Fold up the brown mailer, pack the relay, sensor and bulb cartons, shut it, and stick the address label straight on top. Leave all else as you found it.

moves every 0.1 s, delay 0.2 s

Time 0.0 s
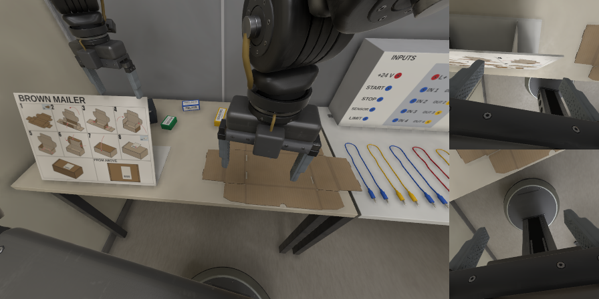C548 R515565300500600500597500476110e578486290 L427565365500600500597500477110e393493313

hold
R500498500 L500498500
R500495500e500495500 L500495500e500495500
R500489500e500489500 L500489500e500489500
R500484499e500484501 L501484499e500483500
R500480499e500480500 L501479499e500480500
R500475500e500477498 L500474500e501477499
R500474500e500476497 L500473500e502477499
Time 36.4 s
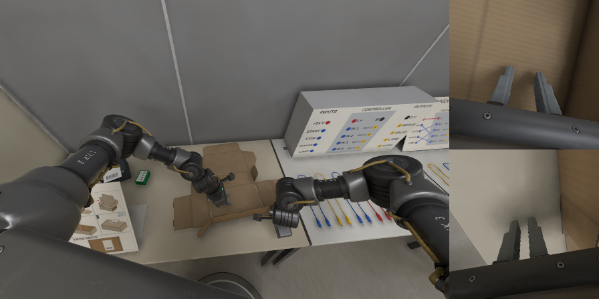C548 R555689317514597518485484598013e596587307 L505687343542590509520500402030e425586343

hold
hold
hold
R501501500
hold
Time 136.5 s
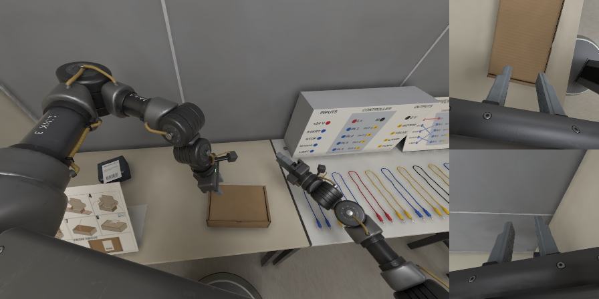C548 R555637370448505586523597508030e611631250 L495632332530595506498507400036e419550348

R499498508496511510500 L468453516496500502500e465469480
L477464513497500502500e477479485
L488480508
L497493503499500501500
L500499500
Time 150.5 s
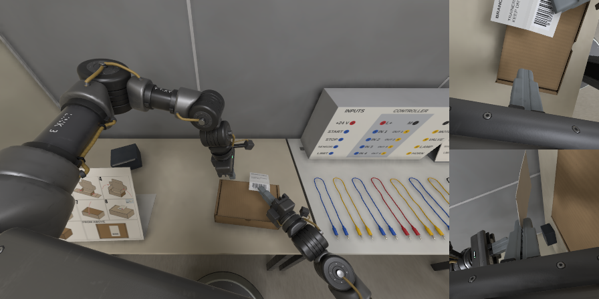C548 R532644332448513585498599484000e600641221 L510639342525597497490499401000e432551350

R493519496 L512512502501501499500
hold
R500501500
hold
hold
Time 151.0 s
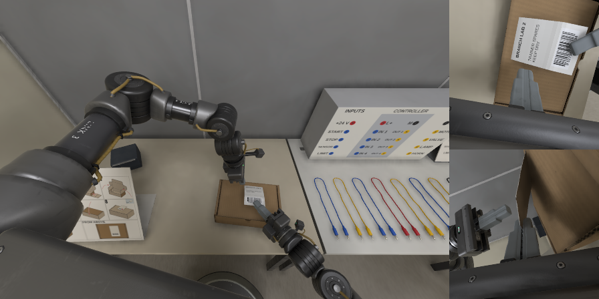C548 R528652325445513582498598483000e600640214 L517647342526597497488500401000e443559349

hold
R500505499 L513506500
R500509498 L526514500
R500512497 L532520500
R501511498 L529521500
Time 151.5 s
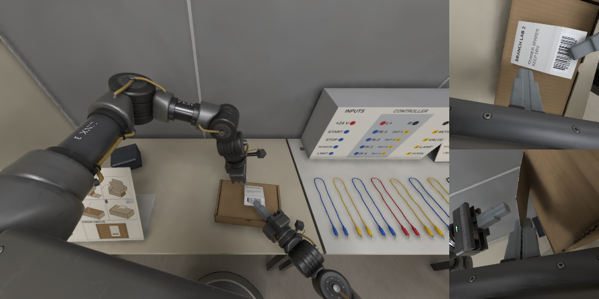C548 R528653325445513582498598483000e600640214 L521648342526597497488500401000e444559349

R500507499 L521520499
L512518499
L505515500
L502513500
L501509500
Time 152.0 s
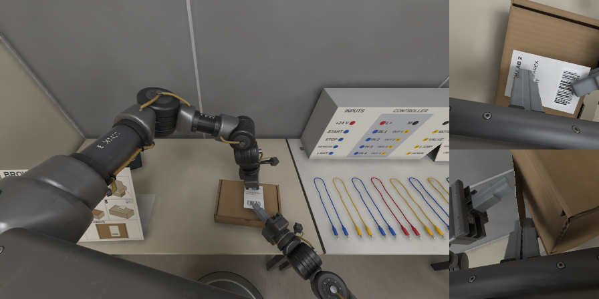C548 R528657324445513582498598483000e599641213 L532659342526597497488500401000e457567347

R500500500500500500513 L500507499
L499504500
hold
R500500500
R502499498500500500510
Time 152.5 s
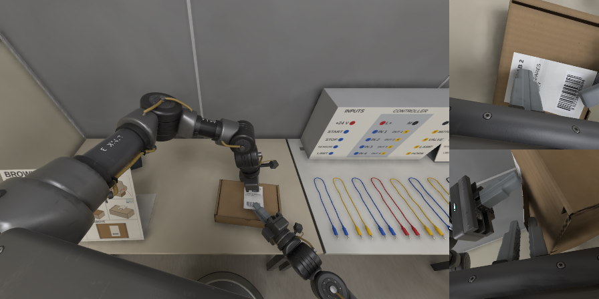C548 R528657324445513582498598483013e599641213 L532662343526597497488500401000e458570346

R515495484
R531490471500500500511
R543484469
R548480477500500500516 L500501498500500501513
R550478483 L499493490
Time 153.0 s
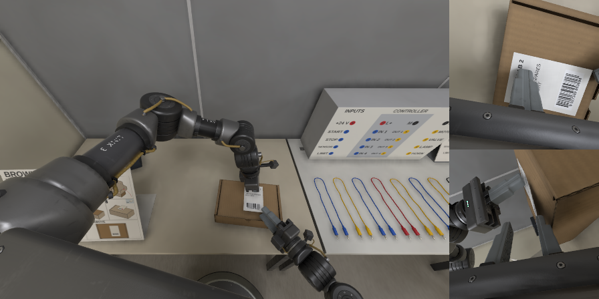C548 R536654316445514582498598483034e605637207 L532662342526596497488500401000e458570346

R548477486 L497484479499500500528e500489502
R541480488 L496485470e498490502
R530485490 L496495466500500500500
R517492494 L497507474
L498514487
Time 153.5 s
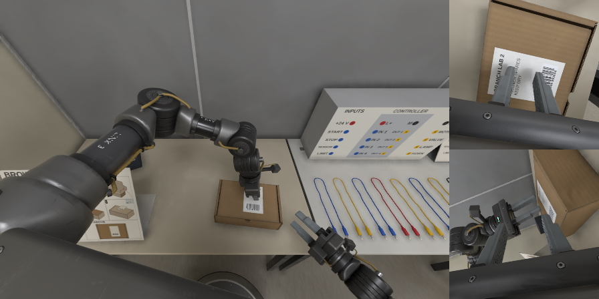C548 R560644308445514582498598482050e626620197 L531658333526597497488500401028e457568347

L499515496
L499511499
R500500500 L500506499
hold
hold
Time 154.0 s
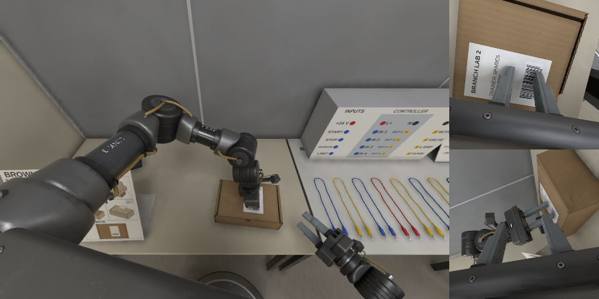C548 R562642307445514582498598483050e629616195 L531662328526597497488500401028e458572346

hold
hold
hold
L491478500499500500513
L479452502499500500525
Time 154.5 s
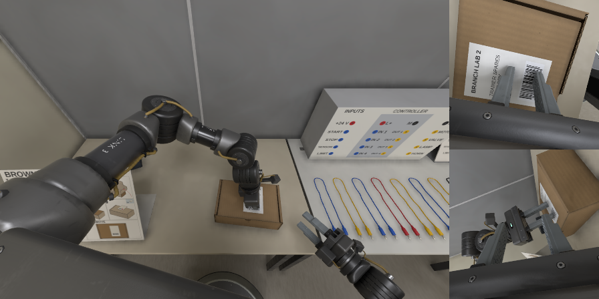C548 R563642307445514582498598483050e629616196 L531662328526597498488501401028e458572346

L461444506e459456512
L447455506500500500531e447461509
L448467505
L459475504
L477486502
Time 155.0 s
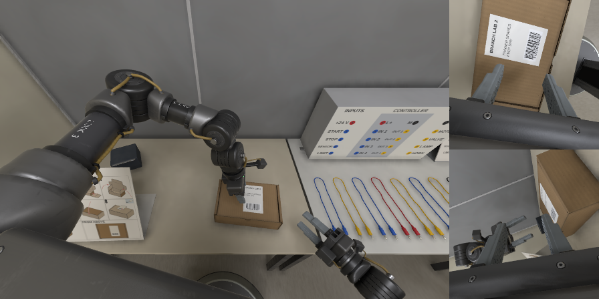C548 R562642307445514582498598483050e629616196 L514641330526596498488501401060e444557350

L493495501
hold
hold
hold
hold
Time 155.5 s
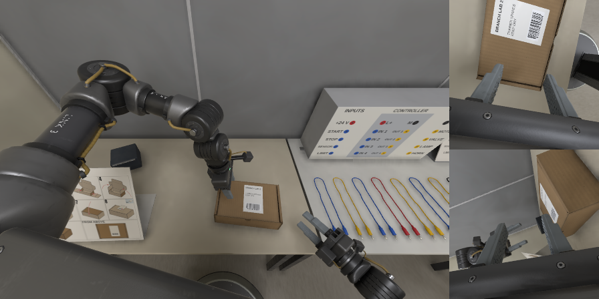C548 R562642307445514582498598483050e629616195 L506637330526597497488500401060e432552350

hold
hold
hold
hold
hold
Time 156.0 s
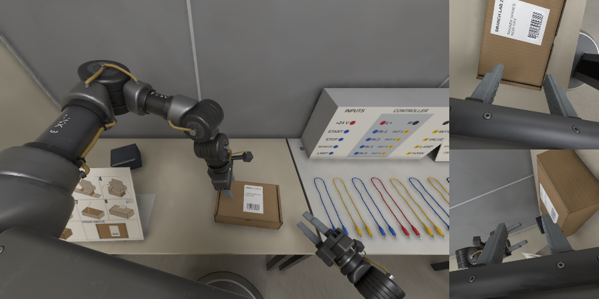C548 R562642307445514582498598483050e629616195 L506637330526597497488500401060e432552350

hold
hold
hold
hold
hold
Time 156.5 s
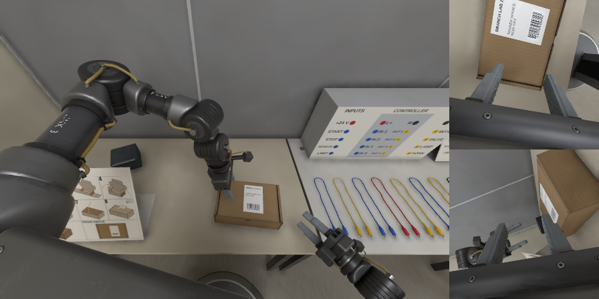C548 R562642307445514582498598483050e629616195 L506637330526597497488500401060e432552350

hold
hold
hold
hold
hold
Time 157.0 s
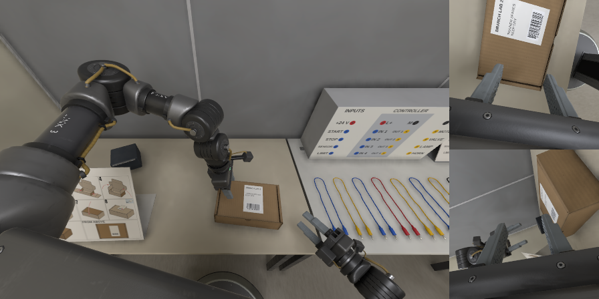C548 R562642307445514582498598483050e629616195 L506637330526597497488500401060e432552350

done
